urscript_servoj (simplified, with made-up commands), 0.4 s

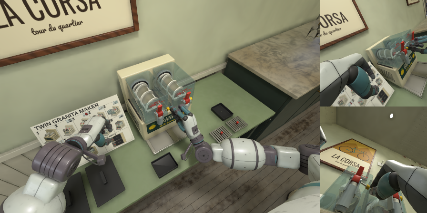R joints 41 54 -50 118 83 65 -49, 664 -215 269, 99 13 5, -3 -9 100, 0, tips 22 49 153, 25 66 155, 8 55 92. L joints 64 46 -31 129 50 -69 29, 663 104 304, 21 -25 -94, -83 46 -31, 12, tips 21 -36 153, 23 -81 155, 9 -54 93. Torso joints 434. Base. Camera 255 80 869, 58 -31 -75, -50 -86 -2
right: servoj([0.7161, 0.9435, -0.8781, 2.0678, 1.4510, 1.1311, -0.8483])
right: rq_move(255)
right: set_thumb([0.022, 0.049, 0.153])
right: set_index([0.025, 0.066, 0.155])
right: set_middle([0.008, 0.055, 0.092])
left: servoj([1.1238, 0.8058, -0.5432, 2.2569, 0.8649, -1.2075, 0.5078])
left: rq_move(230)
left: set_thumb([0.021, -0.036, 0.153])
left: set_index([0.023, -0.081, 0.155])
left: set_middle([0.009, -0.054, 0.093])
set_torso([0.434])
set_base([0.000, 0.000, 0.0000])

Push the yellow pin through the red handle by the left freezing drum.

right: servoj([0.7201, 0.9226, -0.8838, 2.0492, 1.4390, 1.1281, -0.8468])
right: set_thumb([0.021, 0.052, 0.153])
right: set_index([0.025, 0.063, 0.154])
right: set_middle([0.008, 0.055, 0.087])
left: rq_move(231)
left: set_thumb([0.021, -0.035, 0.153])
left: set_index([0.023, -0.080, 0.155])
left: set_middle([0.008, -0.054, 0.093])
set_base([0.000, 0.000, 0.0001])
